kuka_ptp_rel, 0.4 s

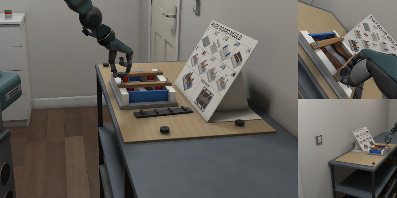R joints 57 14 129 0 0, 329 -390 988, 0 0 -100, 54 -84 0, 13, tips 15 27 124, 16 66 125, 6 45 63. Torso joints 655. Base. Camera -1094 -649 1405, 94 10 -34, 12 -99 2

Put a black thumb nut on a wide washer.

PTP_REL {A1 -0.01, A2 1.17, A3 -0.32, A4 -0.86, A5 0.01}
GRIP(0.0)
